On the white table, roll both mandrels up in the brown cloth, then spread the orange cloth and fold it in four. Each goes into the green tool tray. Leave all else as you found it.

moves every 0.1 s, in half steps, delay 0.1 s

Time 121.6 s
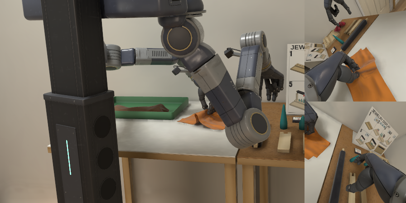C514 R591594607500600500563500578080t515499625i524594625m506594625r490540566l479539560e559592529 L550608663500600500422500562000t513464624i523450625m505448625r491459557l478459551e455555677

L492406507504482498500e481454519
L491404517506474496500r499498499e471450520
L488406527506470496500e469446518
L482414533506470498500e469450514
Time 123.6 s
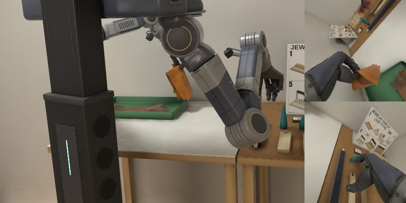C514 R590594607500600500563500578080t515499625i524594625m506594625r490540566l479539560e559592529 L527576705509596526405500532000t513464624i523450625m505448625r490457556l478458551e426539682

hold
hold
hold
hold
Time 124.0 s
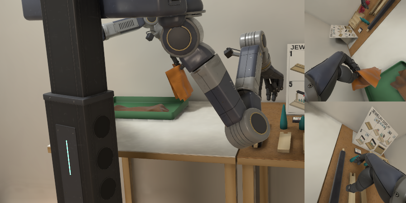C514 R590594607500600500563500578080t515499625i524594625m506594625r490540566l479539560e559592529 L527576705509596526405500532000t513464624i523450625m505448625r490457556l478458551e426539682

hold
L484508529504500500500e494502498
L468516556506500498500e488508497
L460522561506500498500
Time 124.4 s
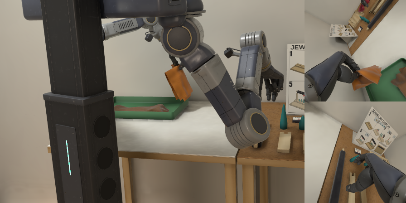C514 R590594607500600500563500578080t515499625i524594625m506594625r490540566l479539560e559592529 L524578712509596528405500532000t513464624i523450625m505448625r490457556l478458551e424540682

L461526551508500497500
L463532539
L464536527504500498500
L463540517504500500500
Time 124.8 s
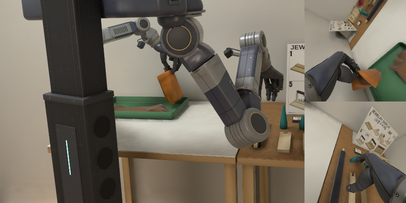C514 R590594607500600500563500578080t515499625i524594625m506594625r490540566l479539560e559592529 L515586722511594532405501532000t513464624i523450625m505448625r490457556l478458551e420546680

L461544511502500500500e475522488
L455550509500502496500
L451552513497504492500
L445556516497504490500
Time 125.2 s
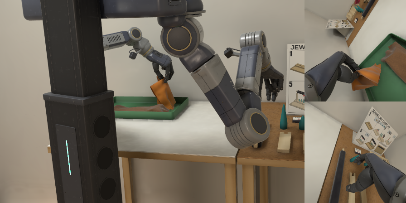C514 R590594607500600500563500578080t515499625i524594625m506594625r490540566l479539560e559592529 L506598725515594531406504534000t513464624i523450625m505448625r490457556l478458551e414553676

L441556518497504490500
L441554518495504490500
L441550518495504490500e486532477
L441544516497504490500e489524481
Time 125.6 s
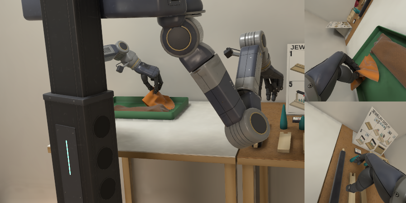C514 R590594607500600500563500578080t515499625i524594625m506594625r490540566l479539560e559592529 L493609729524593528408513536000t513464624i523450625m505448625r490457556l478458551e409563670

L441540516497504490500e493522484
L443536516497504490500e499518488
L443532518497504490500e504514494
L445528518497504490500e508508499
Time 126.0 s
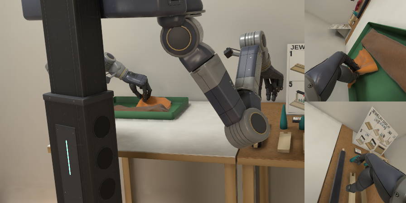C514 R590594607500600500563500578080t515499625i524594625m506594625r490540566l479539560e559592529 L483616733531592525410520539000t513464624i523450625m505448625r490457556l478458551e408567666

L449524516495504490500m500508496e512504501
L468512508498502494500t503488496i500502499m500502498r500501502l500501501e508498505
Lt503500499i501491500m501492500r500501503l500501503
L498498498t502509500i501485501m500486500r500502508l501503506
